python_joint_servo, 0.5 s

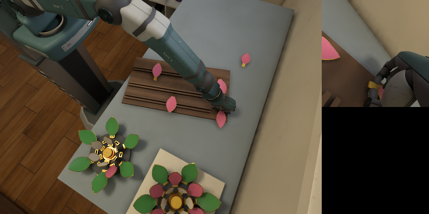R joints -6 76 58 7 -6, 795 86 12, 5 -6 -100, 98 19 4, 1, tips 18 34 105, 19 57 108, 6 43 69. Torso joints 686. Base. Camera 701 -266 710, -21 32 -92, 89 46 -4
arm.servo_j([-0.101, 1.326, 1.013, 0.115, -0.107])
arm.gripper.move(0.001)
arm.move_thumb(0.018, 0.034, 0.105)
arm.move_index(0.019, 0.057, 0.108)
arm.move_middle(0.006, 0.043, 0.069)
torso.move(0.686)
base.move(0.000, 0.000, 0.000)

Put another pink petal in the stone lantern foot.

arm.servo_j([-0.102, 1.266, 1.058, 0.131, -0.107])
arm.gripper.move(0.000)
arm.move_thumb(0.018, 0.039, 0.104)
arm.move_index(0.020, 0.052, 0.105)
arm.move_middle(0.006, 0.044, 0.064)
